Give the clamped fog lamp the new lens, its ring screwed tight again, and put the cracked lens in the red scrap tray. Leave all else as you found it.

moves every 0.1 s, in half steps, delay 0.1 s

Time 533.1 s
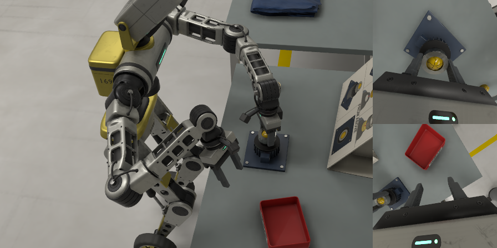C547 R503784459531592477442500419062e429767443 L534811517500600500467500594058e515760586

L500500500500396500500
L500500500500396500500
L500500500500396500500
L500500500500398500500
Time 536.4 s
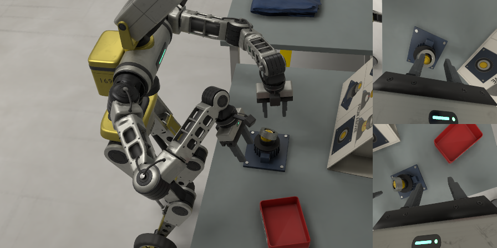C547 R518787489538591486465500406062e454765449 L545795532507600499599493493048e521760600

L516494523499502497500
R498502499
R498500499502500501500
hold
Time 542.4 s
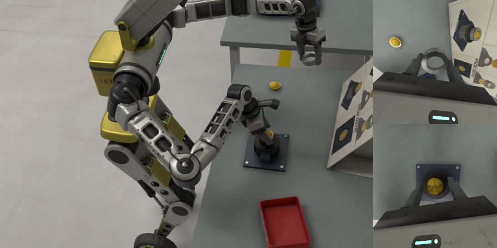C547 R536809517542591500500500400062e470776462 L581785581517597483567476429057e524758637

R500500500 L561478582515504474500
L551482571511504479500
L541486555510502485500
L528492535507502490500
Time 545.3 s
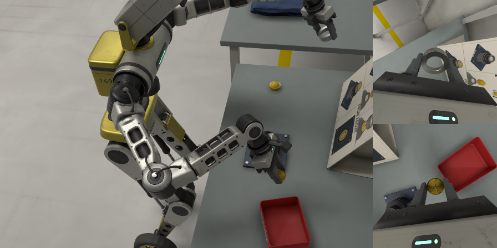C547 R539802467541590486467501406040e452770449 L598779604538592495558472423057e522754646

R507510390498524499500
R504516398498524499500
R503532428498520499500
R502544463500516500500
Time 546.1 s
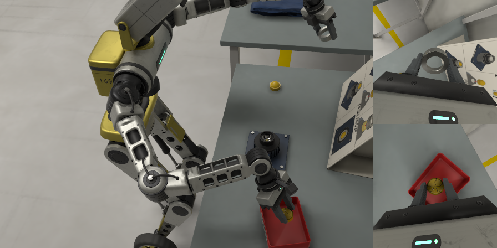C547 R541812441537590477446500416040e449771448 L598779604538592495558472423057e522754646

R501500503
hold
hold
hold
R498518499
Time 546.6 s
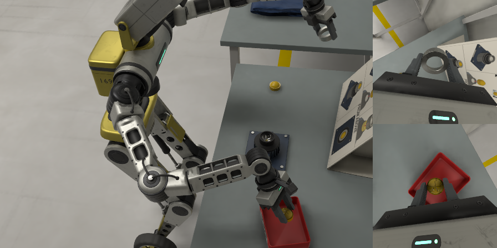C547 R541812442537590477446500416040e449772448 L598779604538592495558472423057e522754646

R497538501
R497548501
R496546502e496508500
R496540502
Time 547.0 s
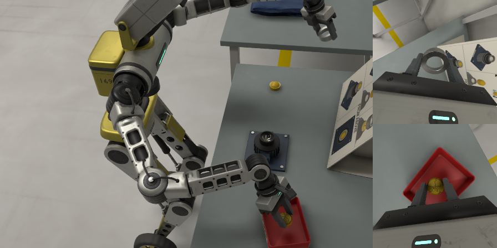C547 R540819442537590477446500416040e448774448 L598779604538592495558472423057e522754646

R498528499
R500520500
R500514500
R500510500
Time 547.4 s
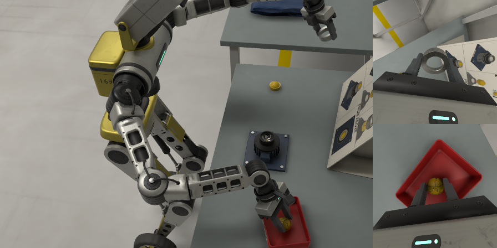C547 R540825442537590477446500416040e448775448 L598779604538592495558472423057e522755646

R500504500500502500514
hold
hold
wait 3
R500472500
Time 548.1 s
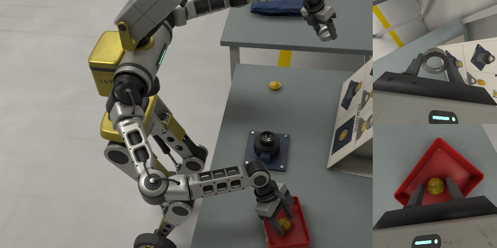C547 R540826442537590476446500416054e448776449 L598779604538592495558472423057e522755646

R501442503500498500500
R500420519500496500500
R502418542500492500500
R507440574500486500500
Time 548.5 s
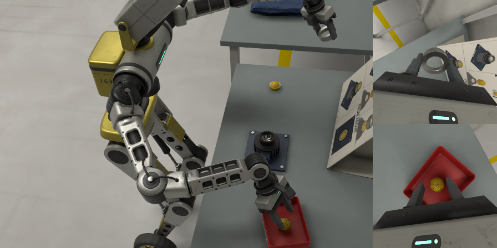C547 R540813445538590477448500415054e449771448 L598779604538592495558472423057e522755646

R509468601500480500500
R510484614499476502500
R510488614501476503500
R510488614502476501500
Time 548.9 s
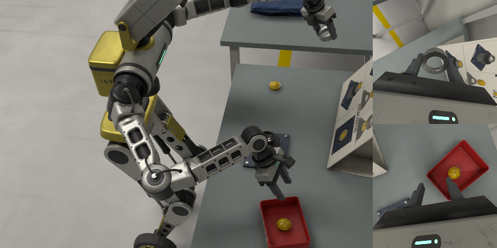C547 R542806466540590482461499408054e455771451 L598779604538592495558472423057e522755646

R510488614500476500500
R509488615500478500500
R509490615500478500500
R510492614502476501500e551498535
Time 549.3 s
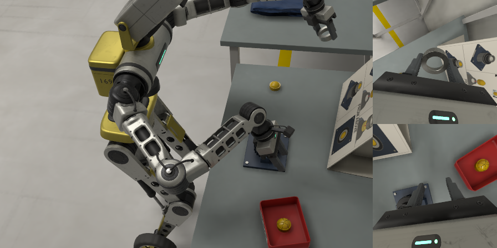C547 R544803491543590490478499403054e465773457 L598779604538592495558472423057e522755646

R508494613502476501512
R509496615500476500500
R508500617500476500500
R509502615500478500500
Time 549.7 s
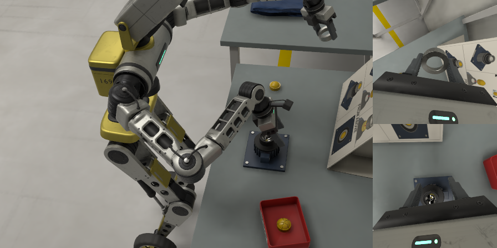C547 R545803513543590497493499400066e474773464 L598779604538592495558472423057e522755646

R508506613500478500500
R507508614502476501500
R507508614502476501500
R507510614500476500500
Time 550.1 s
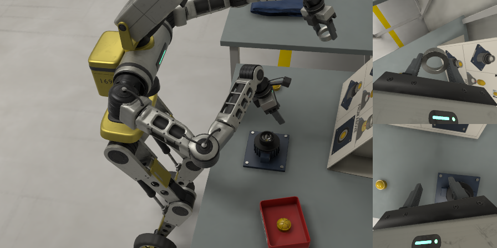C547 R547804538543590504511499401066e485773478 L598779604538592495558472423057e522755646

R507512614501476498500
R507514614501476498500
R508516613500476500500
R507516614500478500500
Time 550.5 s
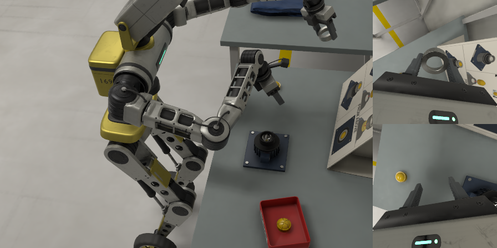C547 R549806563541590512528500404066e493773495 L598779604538592495558472423057e522755646

R505516613502478501500
R505518606503478499500
R505522591501478498500
R504530560500482500500
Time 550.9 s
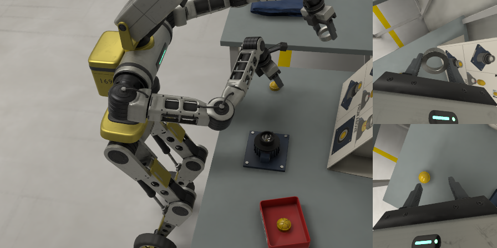C547 R550810587538591519544500410066e496773514 L598779604538592495558472423057e522755646

R500534529500488500500
R500526507
R502510501501498498500
hold
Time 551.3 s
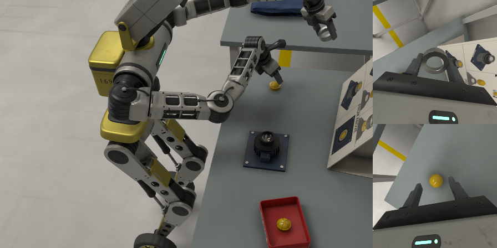C547 R550816596536591522552500415066e496774521 L598779603538592495558472423057e522755646

hold
hold
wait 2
R505524503500500500494
R512546508
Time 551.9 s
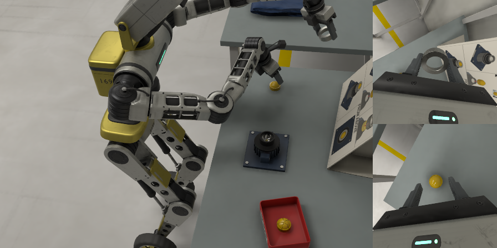C547 R551817596537590522552500415066e495775521 L598779604538592495558472423057e522755646

R510546507
R507534504
R503524502
R502518501
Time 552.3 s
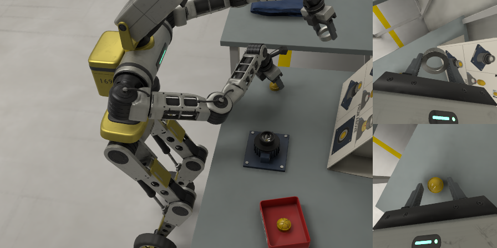C547 R552825597536590522552500415060e495778523 L598779604538592495558472423057e522755646

R500510500
hold
hold
hold
hold
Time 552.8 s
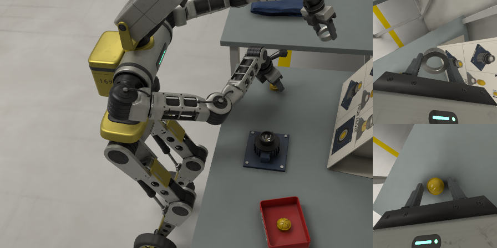C547 R553827597537590522553500415060e494779524 L598779604538592495558472423057e522755646

R500500500500500500472
hold
hold
hold
R500486500
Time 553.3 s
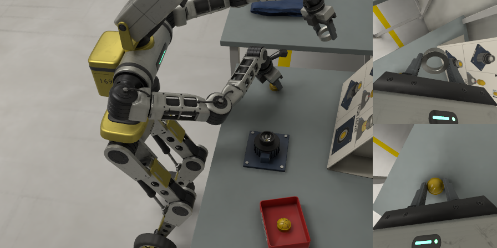C547 R553827597537590522552500415040e494779524 L598779604538592495558472423057e522755646

R501462498500506500500
R498436492500512500500
R496416483500514500500
R493416460500518500500
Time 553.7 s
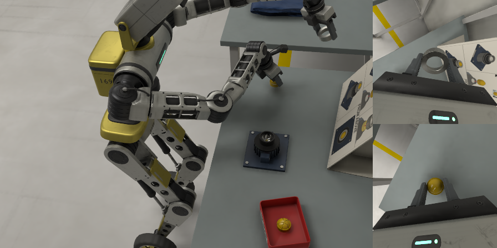C547 R552820596538590521549500413040e495776523 L598779604538592495558472423057e522755646

R487436432499520502500
R482458410499518502500
R479474400502518501500e490510412
R478484398500518500500
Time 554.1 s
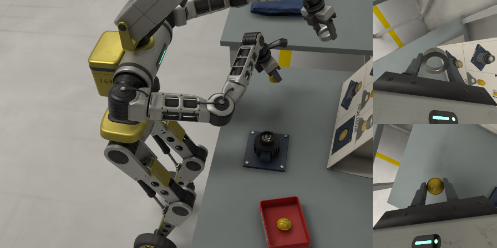C547 R549805580540590515535500406040e496771506 L598779604538592495558472423057e522755646

R479488396499516502500
R477486395499516502500
R477486395499516502500
R476486397499516502500
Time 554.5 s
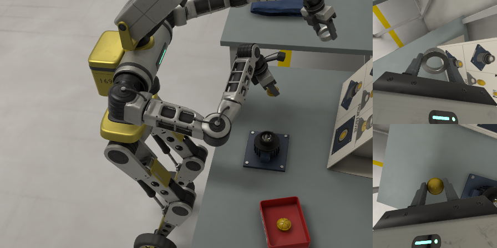C547 R545801558542590510523500403040e491772488 L598779604538592495558472423057e522755646

R476486397499518502500
R477486395499518502500
R479486396500516500500
R479492400500516500500
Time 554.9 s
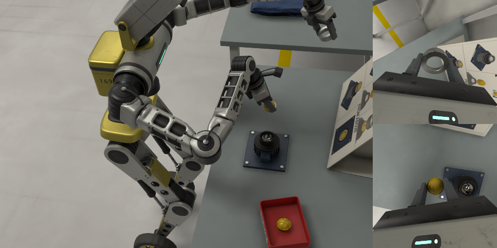C547 R540798538542590505512500401040e484771476 L598779604538592495558472423057e522755646

R479500410499516502500
R484516433499512502500
R493536460
R498542482500502500500
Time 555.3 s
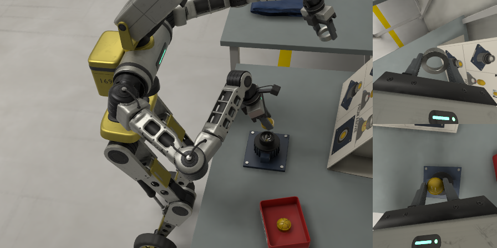C547 R536799519543590500501500400040e472773462 L598779604538592495558472423057e522755646

R499530494
R498516499
hold
hold
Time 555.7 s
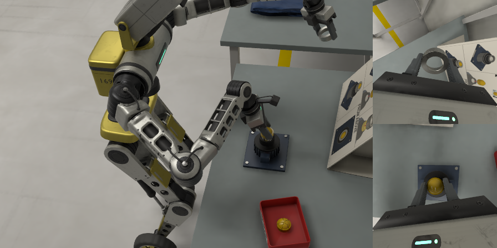C547 R536805517543591500500500400040e470775462 L598779604538592495558472423057e522755646

hold
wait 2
R502508501
R502516501
R502520501
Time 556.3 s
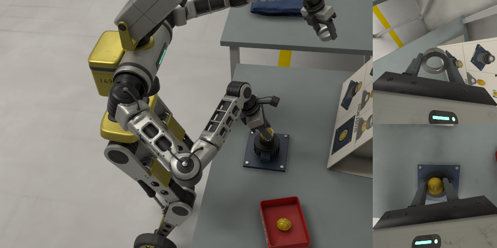C547 R536807517543591500501500400040e470776462 L598779604538592495558472423057e522755646

R501516498
R500510500
hold
hold
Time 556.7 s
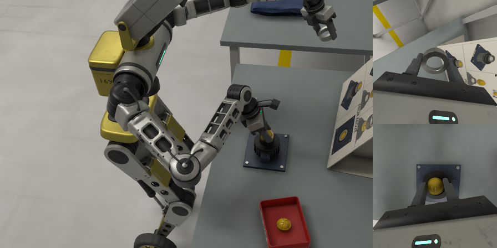C547 R536809517543590500500500400040e470777462 L598779604538592495558472423057e522755646

R500502500500500500517 L484504480499500502500
R498498499 L467508455500498504500
R493476500 L452512434502494508500
R484452495 L443516423501492513500
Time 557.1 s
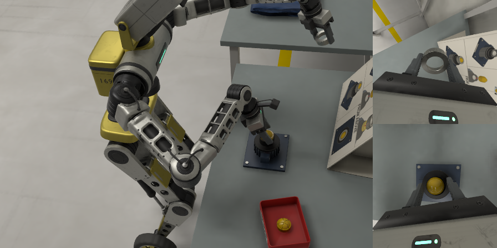C547 R535807517543590500500500400057e470776462 L591781595536593496560473425057e523755643

R472444473502508501500 L437518417500494512500
R465448447502516501500 L436516415500494512500
R457460422501524503500 L437516414500494512500
R454472406501528503500 L437516414500494512500
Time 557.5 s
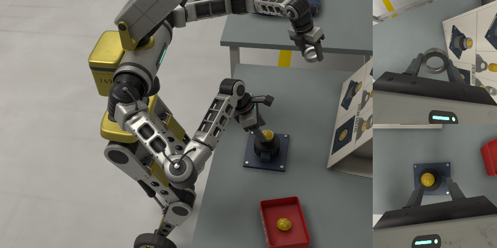C547 R529797510542591497492501400057e467772458 L580784579529596497565478428057e524757637

R452478397499532502500 L437516414501494513500
R450480396499532502500 L437516414501492513500e504488443
R450478396501532503500 L437516414500492512500
R452478397501532503500 L438514415500494512500
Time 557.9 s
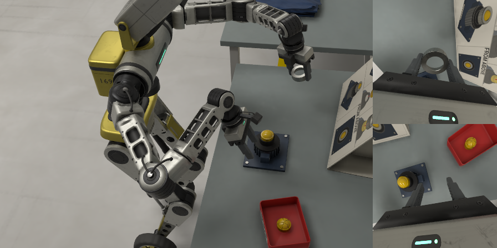C547 R519792487539591488469500405057e451768448 L566788560520598499571485431057e525757624

R453478400501530503500 L437516414499494513500
R455480404501530503500 L437516414500494512500
R461482417501526503500 L438516415500494512500e486490429
R469486437499520502500 L438514415500492512500
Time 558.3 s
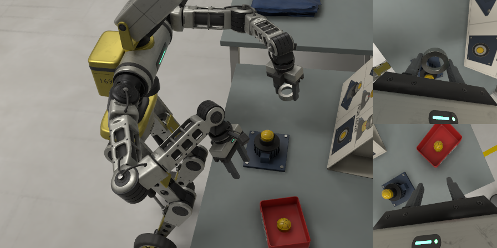C547 R508787464533592480447501415057e430761442 L550791539510599500576492435057e523756605

R482492462499512502500 L438514415500492512500
R491496480 L437518417500494512500
R498498492500502500500e496498500 L447526427499496509500e471494438
Re500502500 L458534444498496506500
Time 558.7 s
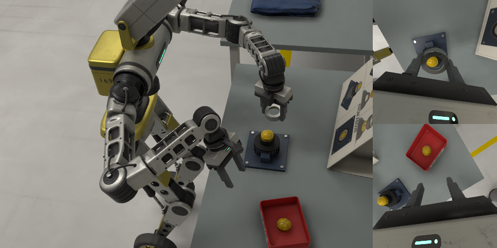C547 R505786459532592478442500418057e427760442 L537796522502600500579499439057e516755589

L477544469500496504500
L492550487
L498540496
L498522499
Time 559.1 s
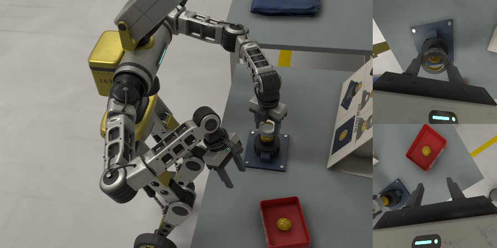C547 R505786459532592477442500419057e427760442 L534804517500600500580500440057e514758586

L500510500
hold
hold
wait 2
L502508501
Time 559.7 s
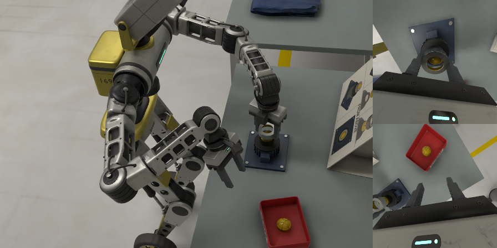C547 R505786459532592477442500419057e427760442 L534806517500600500580500440057e514760586

L502516501
L500522500
L500520500
L500516500
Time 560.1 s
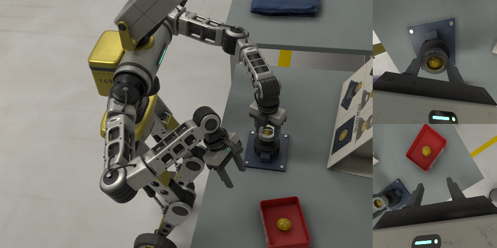C547 R505786459532592477442500419057e427760442 L534810517500600500580500440057e514761586

L500510500
L500510500
hold
hold
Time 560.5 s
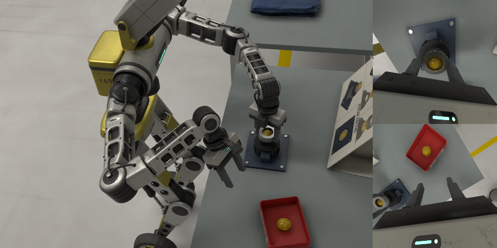C547 R505786459532592477442500418057e427760442 L534810517500600499580500440058e515762587

L500508500502544501500
L500508500502590501500
L498506499503606499500
L500504500501608498500
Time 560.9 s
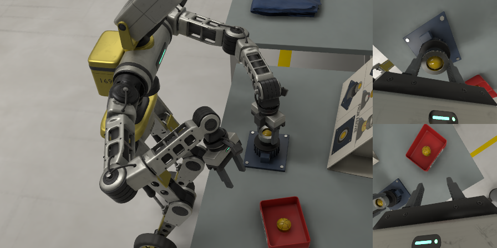C547 R505786459532592477442500419057e427760442 L534811517499600500549500413057e515762587

L502500501500608500500
L502498501500606500500
L502498501498606499500
L502496501500606500500
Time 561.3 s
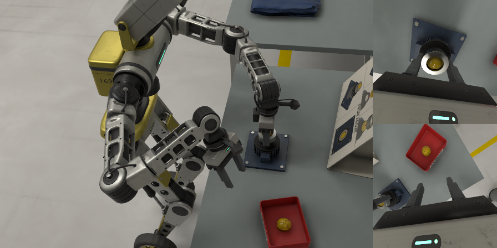C547 R505786459532592477442500419057e427760442 L534811517500600500462500407057e515760587

L502498501500606500500
L503500499500608500500
L500500500500608500500
L502498501500606500500
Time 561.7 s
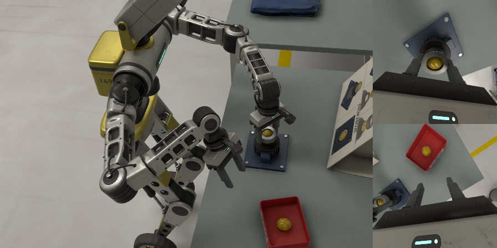C547 R505786459532592477442500419057e427760442 L534811517500600500407500463057e515759587

L500500500500606500500
L500500500500606500500
L500500500500606500500
L500500500500606500500
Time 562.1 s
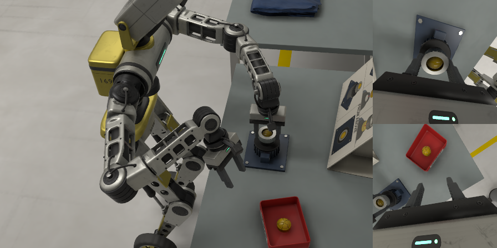C547 R505786459532592477442500419057e427760442 L534811517500600500408500540057e515758587

L500500500500608500500
L500500500500608500500
L500500500500606500500
L500500500500606500500
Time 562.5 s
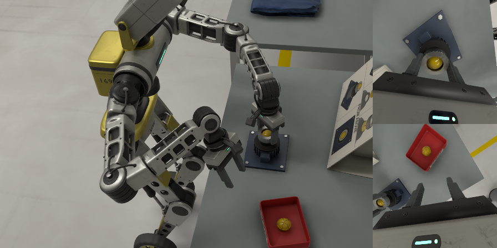C547 R505786459532592477442500419057e427760442 L534811517500600500456500590057e515758587

L500500500500606500500
L500500500502606501500
L500500500502606501500
L499500502500606500500
